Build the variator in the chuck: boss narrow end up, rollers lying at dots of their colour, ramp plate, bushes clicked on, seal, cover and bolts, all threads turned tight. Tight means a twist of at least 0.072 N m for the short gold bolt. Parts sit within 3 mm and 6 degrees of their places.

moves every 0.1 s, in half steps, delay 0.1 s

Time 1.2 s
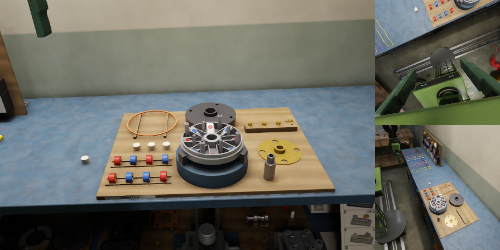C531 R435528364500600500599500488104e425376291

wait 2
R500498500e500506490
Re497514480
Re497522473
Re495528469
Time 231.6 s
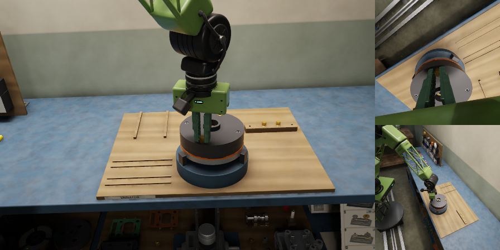C531 R503606406500600500405500533011e447461345

R500500500500518500500
R500500500500488500500
R500500500500462500500
R500500500500440500500
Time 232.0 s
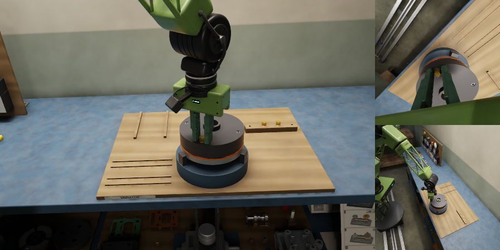C531 R503606406500600500411500546019e447461345

R500500500500424500500
R500500500500418500500
R500500500500418500500
R500500500500416500500
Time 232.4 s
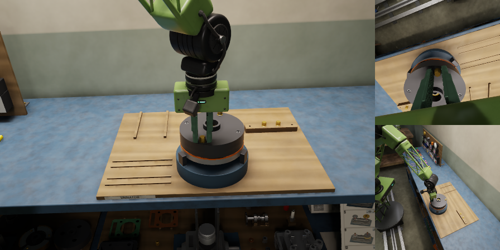C531 R503606406500600500400500495019e447461345

R500500500500416500500
R500500500500418500500
R500500500500418500500
R500500500500416500500
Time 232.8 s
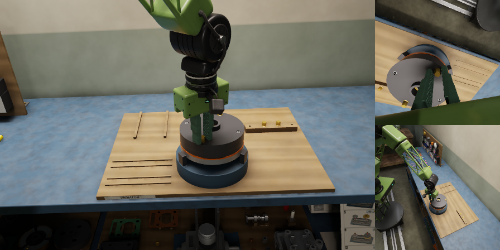C531 R503606406500600500421500438019e447461345

R500500500500416500500
R500500500500418500500
R500500500500418500500
R500500500500416500500
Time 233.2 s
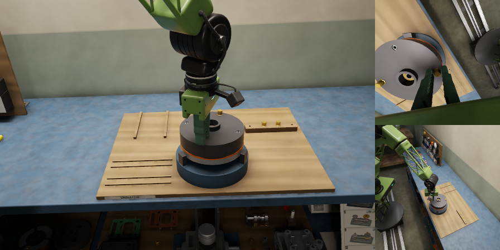C531 R503606406500600500472500404019e447462346

R500500500500416500500
R500500500500418500500
R500500500500418500500
R500500500500418500500
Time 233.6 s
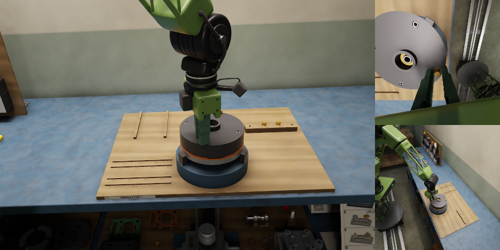C531 R503606406500600500533500406019e447462346

R500500500500416500500
R500500500500416500500
R500500500500418500500
R500500500500418500500
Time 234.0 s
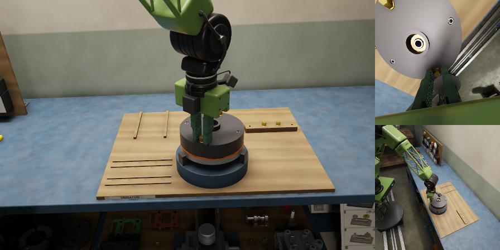C531 R503606406500600500582500442019e447462346

R500500500500416500500
R500500500500416500500
R500500500500418500500
R500500500500418500500
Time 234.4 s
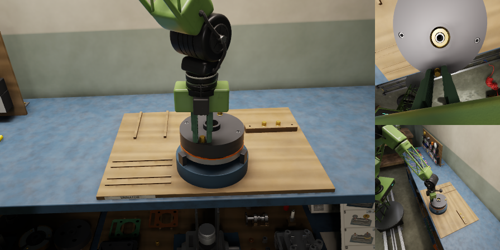C531 R503606406500600500600500508019e447462346

R500500500500416500500
R500500500500416500500
R500500500500418500500
R500500500500418500500
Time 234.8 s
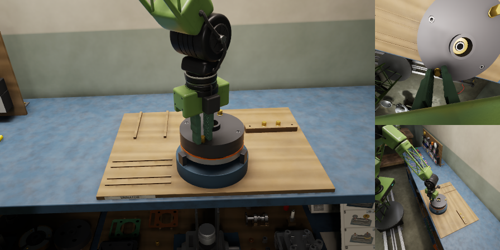C531 R503606406500600500576500565019e447462346

R500500500500418500500
R500500500500418500500
R500500500500424500500
R500500500500436500500
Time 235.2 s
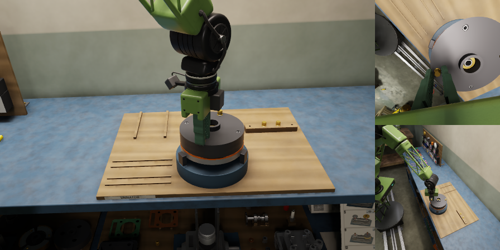C531 R503606406500600500533500595019e447462346

R500500500500458500500
R500500500500482500500
hold
hold
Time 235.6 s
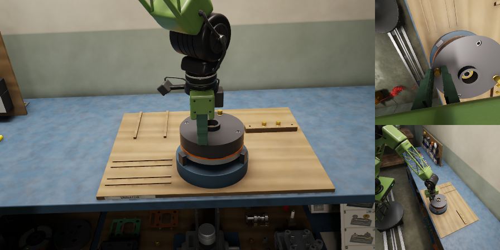C531 R503606406500600500500500600019e447462346

R500500500500502500488
R500500500500508500500
R500500500500524500500
R500500500500540500500
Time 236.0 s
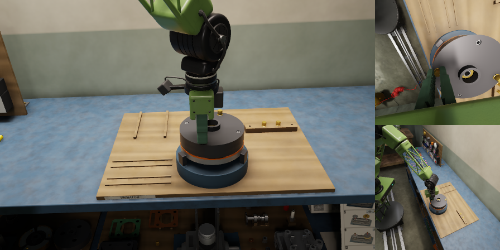C531 R503606406500600500505500600012e447462346

R500498500500558500500
R500498500500574500500
R500498500500582500500
R500498500500582500500
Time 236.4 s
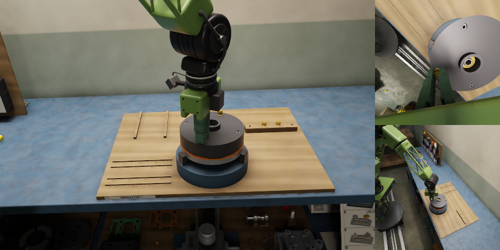C531 R503606406500600500549500587011e447462346

R500498500500582500500
R500498500500584500500
R500498500500584500500
R500498500500582500500
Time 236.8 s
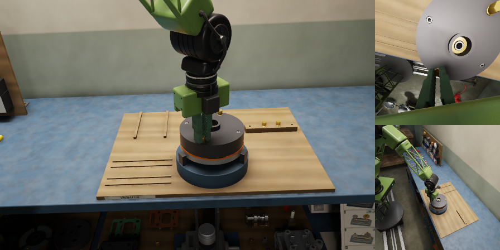C531 R503606406500600500591500542011e447462346

R500498500500582500500
R500498500500582500500
R500498500498582499500
R500498500498582499500
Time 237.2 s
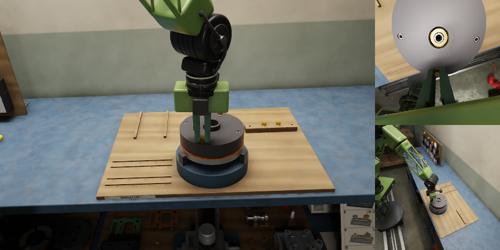C531 R503606406500600500598500482011e447462346

R500498500500584500500
R500498500500584500500
R500498500500582500500
R500498500501582498500
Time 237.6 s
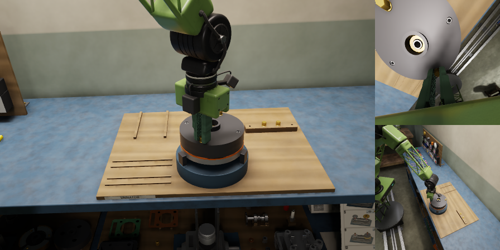C531 R503606406500600500570500428011e447462346

R500498500501582498500
R500498500500582500500
R500498500500584500500
R500498500500584500500
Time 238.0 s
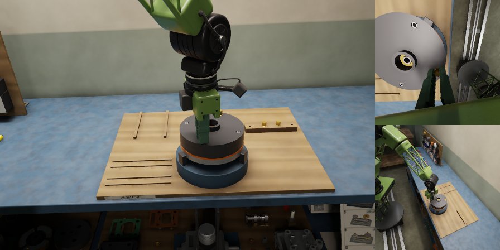C531 R503606406500600500516500401011e447462346

R500498500500582500500
R500498500500582500500
R500498500500582500500
R500498500500584500500
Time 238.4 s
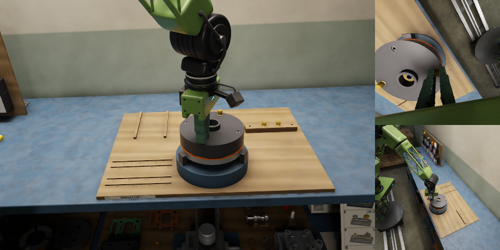C531 R503606406500600500456500410011e447462346

R500500500500582500500
R500500500500572500504
R500500500500556500500
R500500500500532500500
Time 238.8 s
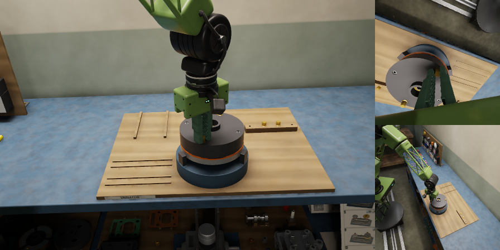C531 R503606406500600500415500447012e447462346

hold
hold
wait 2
R500500500500500500510
hold
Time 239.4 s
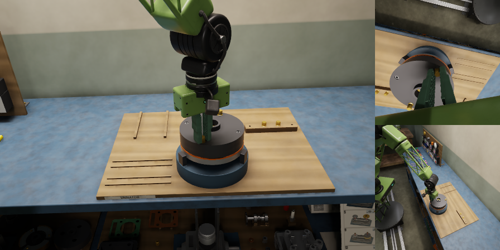C531 R503606406500600500411500455012e447462346

hold
hold
R500492500
R500476500
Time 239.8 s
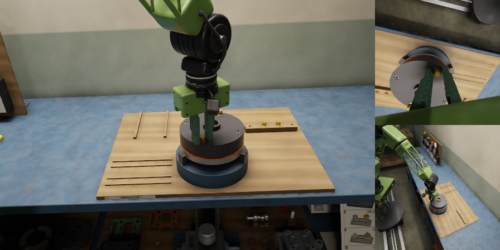C531 R503606406500600500411500455022e447462346

R507464507500492500500
R519460521500476500500
R534470539500458500503
R544484551500444500500
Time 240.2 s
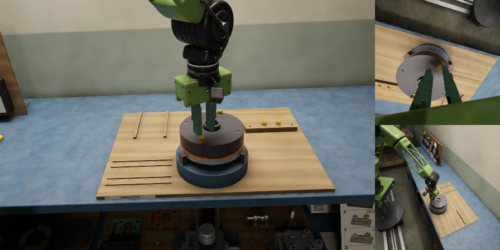C531 R506598409500600500417500444022e446461345

R550500558500436500500
R550506558500432500500
R548508554500432500500
R544512551500432500500
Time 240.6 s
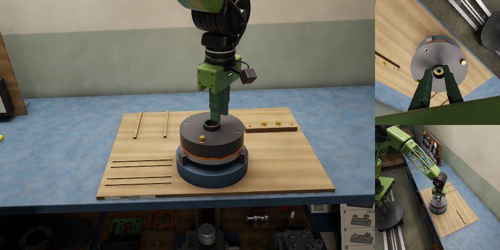C531 R516598421500600500452499412025e453468353

R542514547501432498500
R539514545501432498500
R539514545502432501500
R539518545500432500500
